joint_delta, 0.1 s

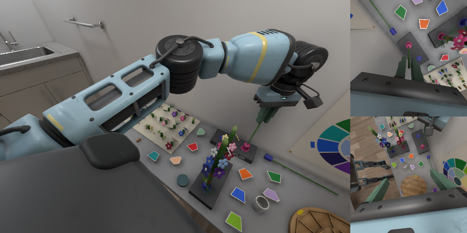R joints 146 39 -91 89 -53 86 -34, 507 -131 388, 1 42 -91, 100 -1 1, 110. L joints 130 6 -104 50 -73 88 -90, 639 75 199, 0 0 -100, -74 67 0, 14. Torso joints 398. Base. Head 44 42. Camera 177 58 522, 53 52 -67, 70 -71 0

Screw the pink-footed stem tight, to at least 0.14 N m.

L500500500501500500501486 B500500500
